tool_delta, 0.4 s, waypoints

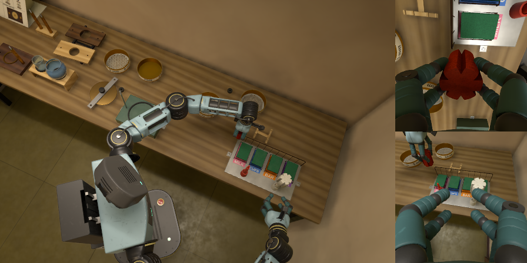R 350 1169 185, 20 58 79, 97 0 -24, 30, tips 18 -23 131, 19 23 131, -19 23 131, -19 -23 131. L 259 1331 547, 0 100 0, -38 0 -93, 32, tips 19 24 129, 19 -24 130, -19 -24 130, -19 24 130. Base. Camera 2283, 4 93 38, 100 -4 0

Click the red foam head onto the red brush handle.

R501499501499499500501t500499500i500502500m500500500r500499500 L499499500500501499485t499474489i501542476m501541476r501459477 B498493479
